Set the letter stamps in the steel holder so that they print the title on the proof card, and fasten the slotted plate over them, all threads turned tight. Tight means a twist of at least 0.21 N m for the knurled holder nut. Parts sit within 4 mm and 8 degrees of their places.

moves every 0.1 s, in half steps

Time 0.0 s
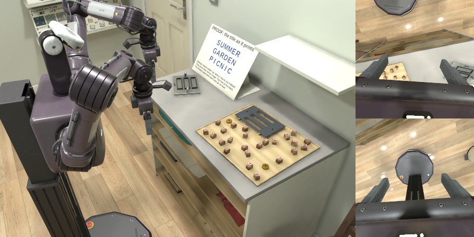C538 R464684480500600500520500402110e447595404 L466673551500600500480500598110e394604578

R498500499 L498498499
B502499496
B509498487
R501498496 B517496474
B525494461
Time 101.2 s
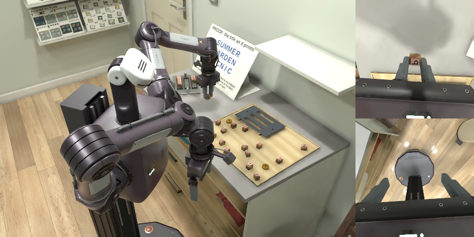C538 R509695415500600500459500409110e450607363 L531728584501600499586500550023e465631556

L423502610503530499500
L423508610501530498500
L423510610500530500500
L424512608502530501500
L428512601503530499500
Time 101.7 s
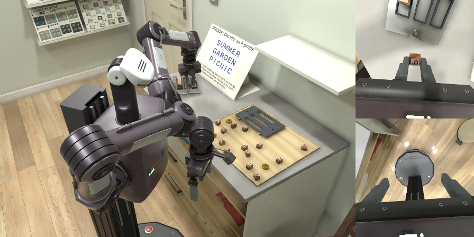C538 R509695415500600500459500409110e450607363 L508731618500600499598500520023e469631557

L433510590503526499500
L448510568503520499500
L466510547502514501500
L483506522
L494500506500502500500
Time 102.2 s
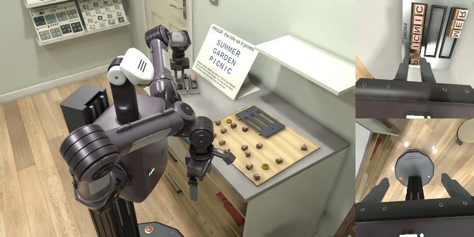C538 R509695415500600500459500409110e450607363 L496734635500600500600500504023e475637562

hold
hold
hold
hold
L498504499
L499510497
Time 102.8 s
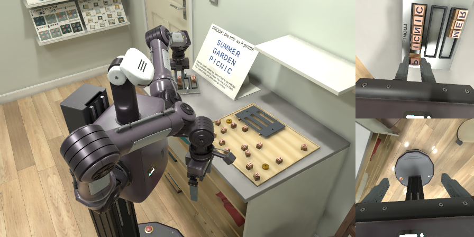C538 R509695415500600500459500409110e450607363 L496734635500600500600500503023e475638562

L499520497
L498528499
L498528499
L498524499
L498520499
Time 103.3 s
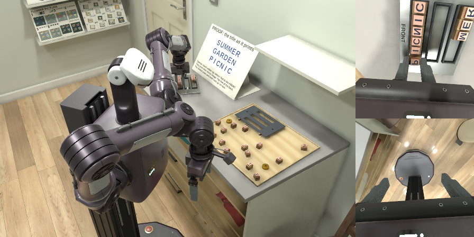C538 R509695415500600500459500409110e450607363 L496741635500600499600500503023e475641564

L497514501
L498510499
L498506499501500498500
hold
hold
